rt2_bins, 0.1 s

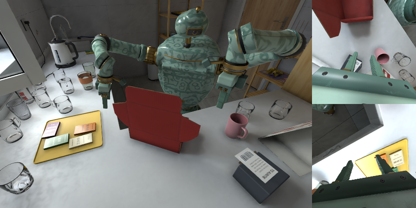R 572 -302 915, 8 -14 -99, 89 46 1, 68. L 549 227 1046, 0 0 -100, -95 30 1, 38. Base. Camera 1037 171 1369, -73 -31 -61, -38 92 -1

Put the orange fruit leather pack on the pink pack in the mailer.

0 140 115 122 126 128 137 97 128 128 128 128 128 128 167 128 128 128
